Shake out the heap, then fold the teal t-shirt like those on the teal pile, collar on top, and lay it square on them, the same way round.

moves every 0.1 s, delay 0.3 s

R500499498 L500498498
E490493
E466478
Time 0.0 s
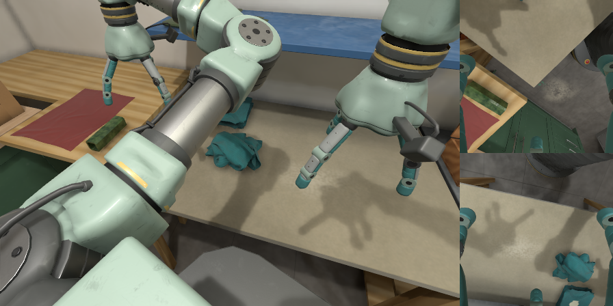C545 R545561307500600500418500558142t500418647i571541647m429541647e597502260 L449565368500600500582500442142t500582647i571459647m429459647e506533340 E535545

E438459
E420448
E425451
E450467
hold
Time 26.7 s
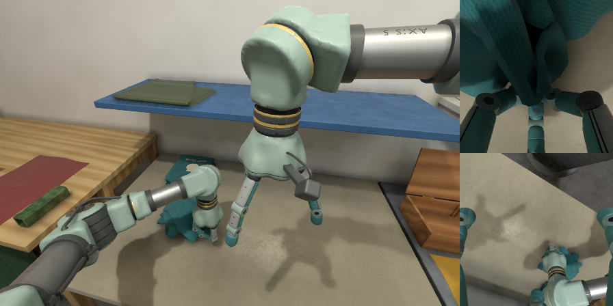C531 R515566315500600500403500525142t500418647i571541647m429541647e581507289 L484648364500600500556500583000t500510644i506495642m495497642e425592326 E514532

L505475494
L504472494
L503469493
L501467492501501499500
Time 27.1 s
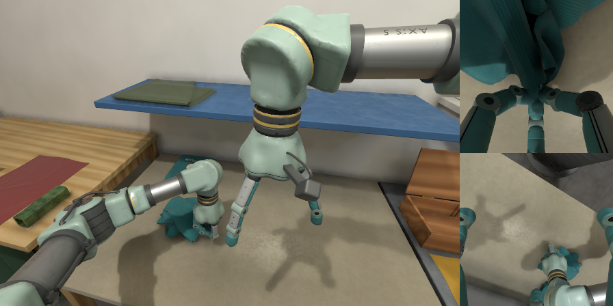C531 R515566315500600500403500525142t500418647i571541647m429541647e581507289 L485642363500600500557500582000t500510644i506495642m495497642e425588327 E514532

L500465492502501498500
L498465491503502497500
L496465491504502497500
L495465491504502497500
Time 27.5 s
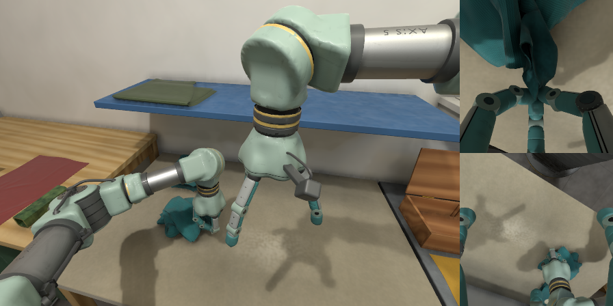C531 R515566315500600500403500525142t500418647i571541647m429541647e580507289 L486631361501600501558498582000t500510644i506495642m495497642e423581329 E514532

L495465491505502497500
L495465491505502496500
L494466490505502496500
L493465491504502496500
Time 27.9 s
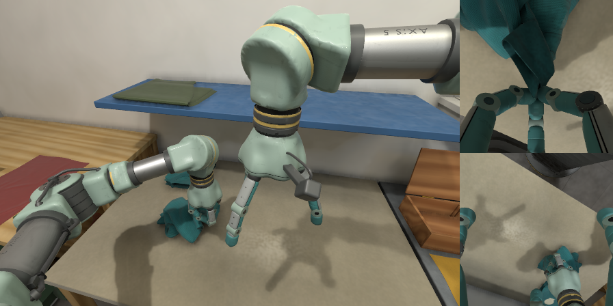C531 R515566315500600500403500525142t500418647i571541647m429541647e581507289 L484618358506600508560491580000t500510644i506495642m495497642e417574329 E514532

L493464491504502497500
L493465492504502497500
L494465492505502497500
L494465493505502496500e490487496
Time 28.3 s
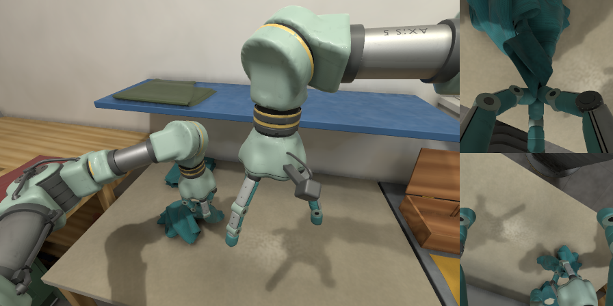C531 R515566315500600500403500525142t500418647i571541647m429541647e581507289 L482607356510599512561484578000t500510644i506495642m495497642e411567328 E514532

L494465493505502496500
L494465494505502495500
L494465494506502495500
L495465495507503494500
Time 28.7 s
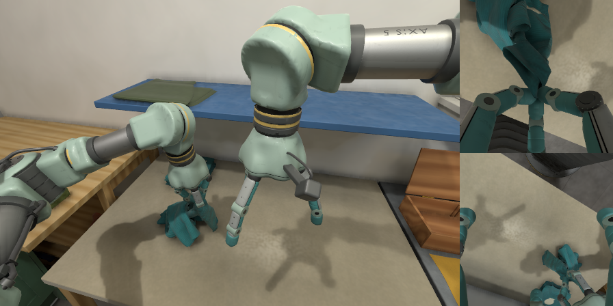C531 R516566316500600500403500525142t500418647i571541647m429541647e581507289 L479594353516597519562476575000t500510644i506495642m495497642e407561326 E514532

L495465495507503493500
L495465495507503493500
L495464495507503493500
L495464495508503493500
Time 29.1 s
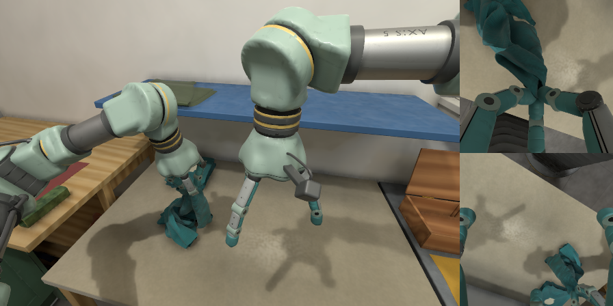C531 R516566316500600500403500525142t500418647i571541647m429541647e581507289 L477582352524594526562465570000t500510644i505495642m495497642e402556323 E514532

L495465495508503493500
L495465495508503492500
L495465496507503492500
L495465496507503493500
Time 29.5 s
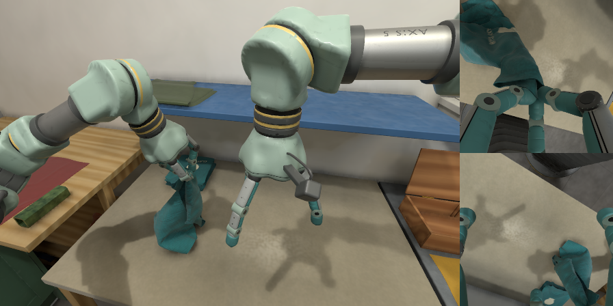C531 R516566316500600500403500525142t500418647i571541647m429541647e581507289 L476571351532589533561454565000t500510644i505495642m495497642e397553320 E514532

L495465496507503493500
L495465496508503493500
L496464497508503492500e495499496
L496465497507503493500e497500498
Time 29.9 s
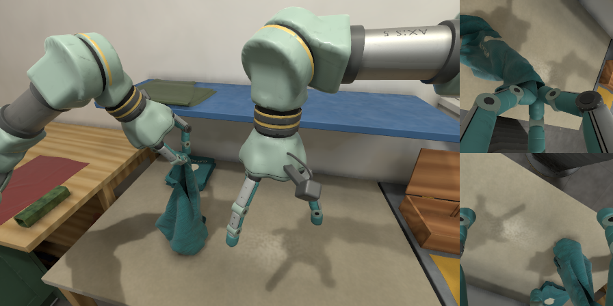C531 R516566316500600500403500525142t500418647i571541647m429541647e581507289 L474559351541582539558443558000t500510644i505495642m495498642e394550317 E514532

L496467498507502493500
L496469498507502494500
L497472498506502494500
L497475498505502495500
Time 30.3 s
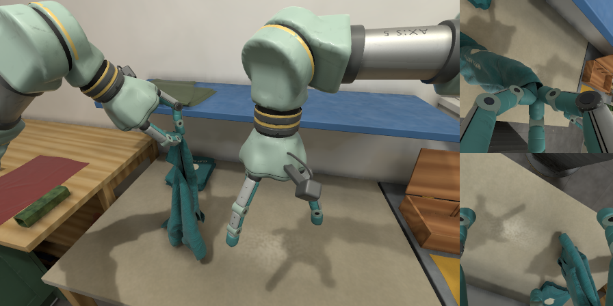C531 R516566316500600500403500525142t500418647i571541647m429541647e581507289 L472545350551573545554432550000t500510644i505495642m495498642e392549316 E514532

L498479498504502496500
L498482498504501497500
L499486499503501497500
L500490499
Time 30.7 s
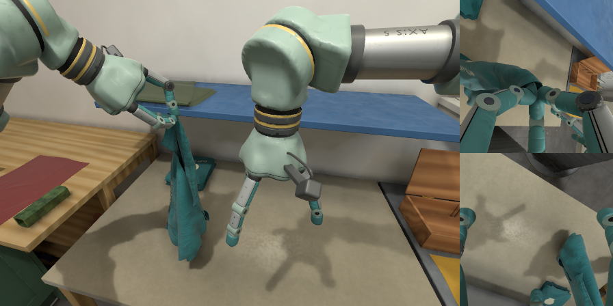C531 R516566316500600500403500525142t500418647i571541647m429541647e581507289 L471538350556568548551427545000t500510644i505495642m495498642e391548315 E514532

L500493499
L501496498501500500500
hold
hold
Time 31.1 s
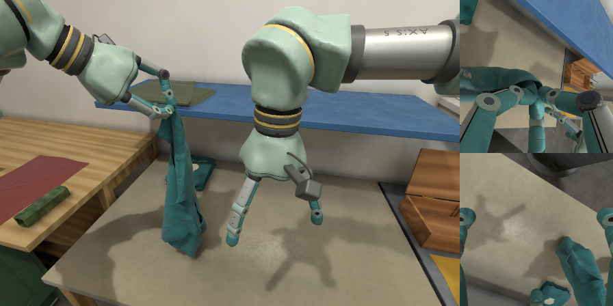C531 R516566316500600500403500525142t500418647i571541647m429541647e581507289 L471534350558565549549424542000t500510644i505495642m495498642e391547315 E514532

hold
hold
hold
hold
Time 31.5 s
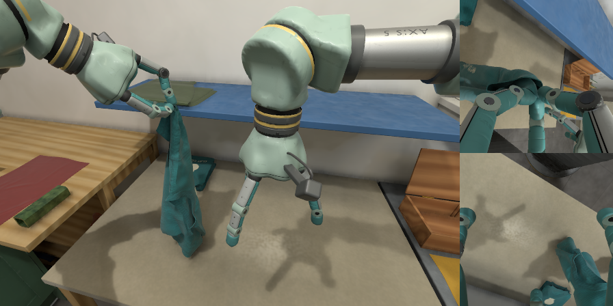C531 R516566316500600500403500525142t500418647i571541647m429541647e581507289 L471534350558565549549424542000t500510644i505495642m495498642e391547315 E514532

hold
hold
hold
hold
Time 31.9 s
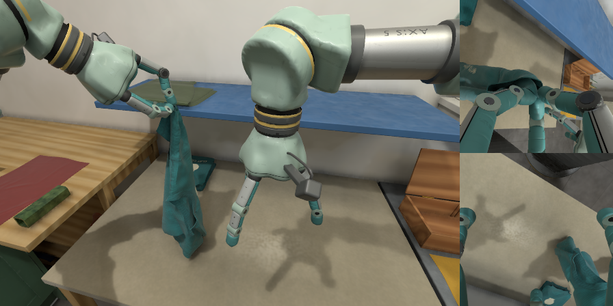C531 R516566316500600500403500525142t500418647i571541647m429541647e581507289 L471534350558565549549424542000t500510644i505495642m495498642e391547315 E514532

hold
hold
hold
hold
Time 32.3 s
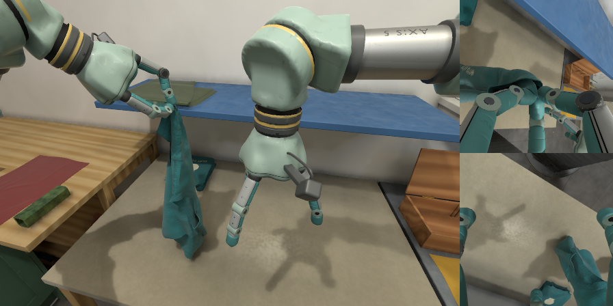C531 R516566316500600500403500525142t500418647i571541647m429541647e581507289 L471534350558565549549424542000t500510644i505495642m495498642e391547315 E514532

hold
hold
hold
hold
